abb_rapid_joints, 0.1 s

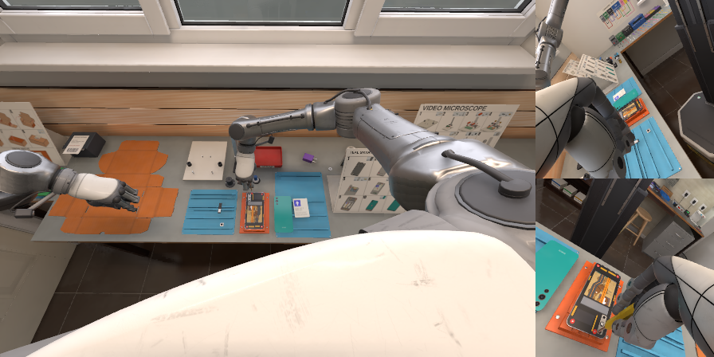R joints 59 32 -80 86 104 -73 -97, 505 -69 125, 2 1 -100, -89 45 -1, 4, tips 17 38 134, 26 58 135, 8 59 135, -11 38 70. L joints 53 79 -88 96 -38 57 67, 451 300 273, -6 -17 -98, 31 94 -17, 0, tips 23 -48 87, 19 -52 135, 6 -47 80, -11 -44 71. Torso joints 910. Base. Head -18 60. Camera 120 -19 828, 47 -16 -87, -31 -95 0
T_ROB_R: MoveAbsJ [58.8,31.6,-80.4,85.8,104.4,-72.5,-97.4], vmax, fine, tool0;
T_ROB_R: g_MoveTo 4.3;
T_ROB_R: Set_thumb [16.5,38.0,133.6];
T_ROB_R: Set_index [25.9,58.3,135.0];
T_ROB_R: Set_middle [7.6,58.7,135.3];
T_ROB_R: Set_ring [-10.8,37.9,70.3];
T_ROB_L: MoveAbsJ [52.9,78.7,-87.7,96.1,-37.7,57.0,67.0], vmax, fine, tool0;
T_ROB_L: g_MoveTo 0.0;
T_ROB_L: Set_thumb [22.5,-47.8,86.5];
T_ROB_L: Set_index [18.8,-52.2,134.7];
T_ROB_L: Set_middle [6.2,-46.7,79.9];
T_ROB_L: Set_ring [-10.7,-43.5,71.1];
Set_torso [910.0];
Set_base [0.0,0.0,0.0];
Set_head [-18.1,59.9];

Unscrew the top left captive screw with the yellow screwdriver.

T_ROB_R: MoveAbsJ [54.7,38.0,-78.7,93.9,99.7,-57.4,-75.2], vmax, fine, tool0;
T_ROB_R: g_MoveTo 0.0;
T_ROB_R: Set_thumb [19.6,55.1,127.6];
T_ROB_R: Set_index [23.6,49.7,131.6];
T_ROB_R: Set_middle [6.3,47.9,129.9];
T_ROB_L: MoveAbsJ [52.9,78.7,-87.7,96.1,-37.7,57.0,66.9], vmax, fine, tool0;
T_ROB_L: Set_thumb [23.0,-47.8,86.6];
T_ROB_L: Set_index [18.2,-52.3,134.8];
T_ROB_L: Set_middle [6.2,-46.7,79.8];
T_ROB_L: Set_ring [-10.6,-43.5,71.0];
Set_head [-17.9,59.9];
